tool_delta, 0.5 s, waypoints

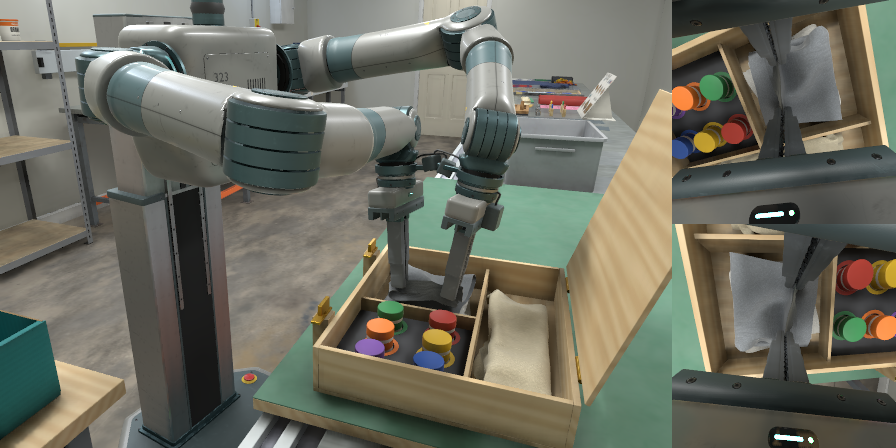R 114 393 791, 6 99 -14, -51 -9 -86, 2. L 192 388 742, -15 99 -1, 51 8 86, 3. Base. Camera 447, 0 35 94, 100 -1 0

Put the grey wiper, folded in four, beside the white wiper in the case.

R496496522502500498500 L497506526499500498497 B500500500
